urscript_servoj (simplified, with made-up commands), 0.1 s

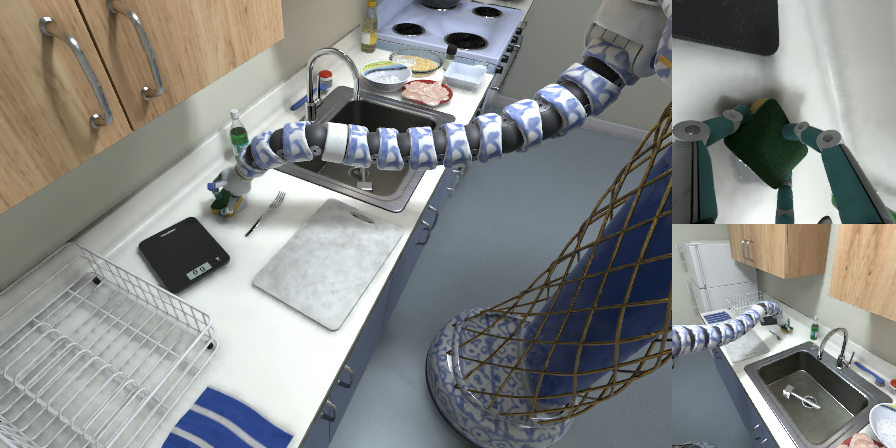R joints -30 22 11 8 -2 -21 77, 1060 -10 895, 62 -4 -78, 34 -89 31, 57, tips 0 -50 147, 5 3 144, -46 29 147. Torso joints 576. Camera 578 745 1677, 12 -67 -73, -98 -19 2
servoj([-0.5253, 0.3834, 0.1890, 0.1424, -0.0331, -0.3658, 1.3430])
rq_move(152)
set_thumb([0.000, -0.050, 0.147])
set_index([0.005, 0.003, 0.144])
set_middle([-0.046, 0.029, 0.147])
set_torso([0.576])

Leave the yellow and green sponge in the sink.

servoj([-0.5284, 0.3397, 0.1938, 0.2082, 0.0001, -0.4135, 1.3707])
rq_move(178)
set_thumb([0.000, -0.048, 0.147])
set_index([0.004, 0.002, 0.144])
set_middle([-0.041, 0.024, 0.147])
